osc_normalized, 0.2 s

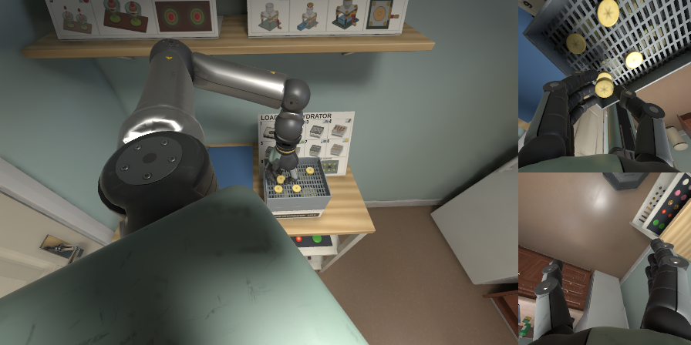R 490 -272 460, 0 0 -100, 0 100 0, 126, tips 0 -75 145, 23 74 147, 0 74 147, -23 74 147. L 382 376 218, 0 1 -100, 33 -94 -1, 26, tips 0 22 145, 23 -18 146, 0 -22 147, -23 -17 146. Base. Head 58 52. Camera 95 65 786, 33 52 -79, 85 -53 0

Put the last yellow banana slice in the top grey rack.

[0.002, -0.002, -0.001, 0.000, 0.000, 0.000, -1.00, 0.000, 0.000, 0.000, 0.000, 0.000, 0.000, 0.000, 0.000, 0.000, 0.000, 0.000, 0.000, 0.233, -0.179, -0.018, -0.015, -0.003, -0.094, 0.83, 0.000, 0.000, 0.000, 0.000, 0.000, 0.000, 0.000, 0.000, 0.000, 0.000, 0.000, 0.000, 0.000, 0.000, 0.000, 0.000, 0.000]
